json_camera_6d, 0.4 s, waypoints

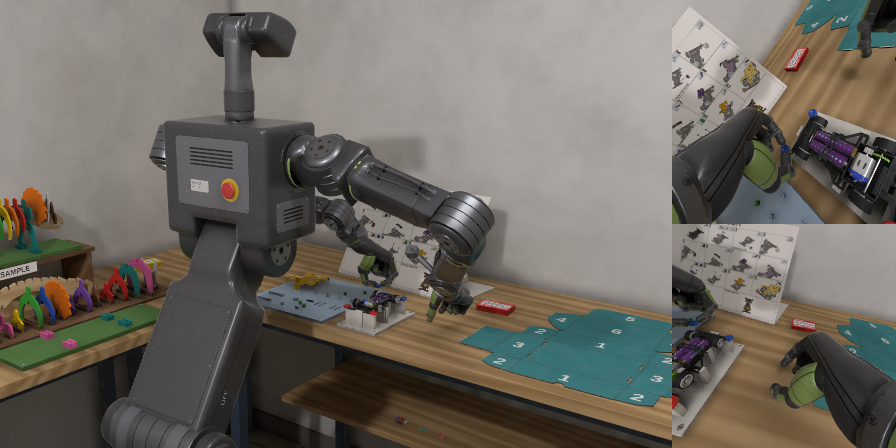R 235 207 1792, -27 73 62, 67 -32 67, 17, tips 15 24 124, 15 70 125, 7 44 74, -10 40 66, -21 39 60. L 108 162 1958, 0 97 24, -92 9 -37, 4, tips 18 -33 106, 19 -59 108, 7 -44 64, -10 -42 57, -22 -42 52. Base. Camera 664, 0 -97 -23
{"right": {"position": [0.235, 0.207, 1.792], "rotation": [-0.691, -0.600, 0.402, 0.669, -0.321, 0.671], "gripper": 0.017, "thumb": [0.015, 0.024, 0.124], "index": [0.015, 0.070, 0.125], "middle": [0.007, 0.044, 0.074], "ring": [-0.010, 0.040, 0.066], "little": [-0.021, 0.039, 0.060]}, "left": {"position": [0.108, 0.162, 1.958], "rotation": [0.385, 0.220, -0.896, -0.923, 0.089, -0.374], "gripper": 0.004, "thumb": [0.018, -0.033, 0.106], "index": [0.019, -0.059, 0.108], "middle": [0.007, -0.044, 0.064], "ring": [-0.010, -0.042, 0.057], "little": [-0.022, -0.042, 0.052]}, "base": [0.000, 0.000, 0.000]}

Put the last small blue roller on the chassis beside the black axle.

{"right": {"position": [0.235, 0.207, 1.793], "rotation": [-0.688, -0.603, 0.403, 0.672, -0.320, 0.668], "gripper": 0.018, "thumb": [0.015, 0.024, 0.124], "index": [0.015, 0.070, 0.125], "middle": [0.006, 0.043, 0.073], "ring": [-0.010, 0.040, 0.066], "little": [-0.021, 0.039, 0.059]}, "left": {"position": [0.108, 0.163, 1.959], "rotation": [0.383, 0.217, -0.898, -0.924, 0.090, -0.373], "gripper": 0.000, "thumb": [0.018, -0.037, 0.104], "index": [0.019, -0.054, 0.106], "middle": [0.007, -0.045, 0.064], "ring": [-0.010, -0.041, 0.058], "little": [-0.021, -0.041, 0.053]}, "base": [0.000, 0.000, 0.000]}
